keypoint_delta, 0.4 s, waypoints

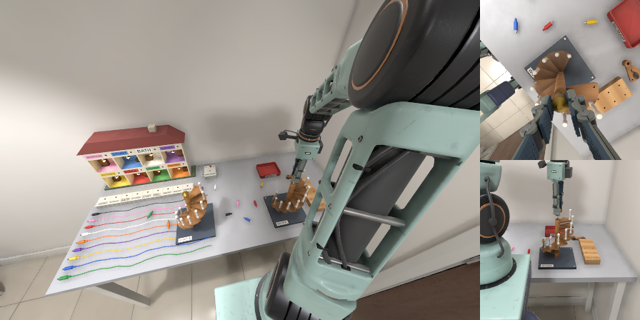R 226 476 440, 1 100 0, 17 0 99, 23. Base. Camera 729, 0 67 74, 100 0 0

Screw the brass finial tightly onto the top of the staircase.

R500509500504500524496499478 B500500500
